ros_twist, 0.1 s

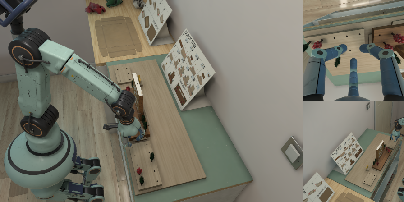R 337 -154 146, 9 1 -100, 62 78 7, 32, tips 0 -24 147, 21 12 146, -21 12 147. Base. Camera 257 -720 1033, 18 64 -74, 97 -25 2

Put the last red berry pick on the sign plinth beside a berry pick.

twist: {linear: {x: 0.006, y: -0.266, z: -0.031}, angular: {x: 0.01, y: -0.01, z: -0.06}}
gripper: {position: 0.033}
thumb: {thumb_x: 0.000, thumb_y: 0.000, thumb_z: 0.000}
index: {index_x: 0.000, index_y: 0.000, index_z: 0.000}
middle: {middle_x: 0.000, middle_y: 0.000, middle_z: 0.000}
cmd_vel: {linear: {x: 0.000, y: 0.000}, angular: {z: 0.00}}
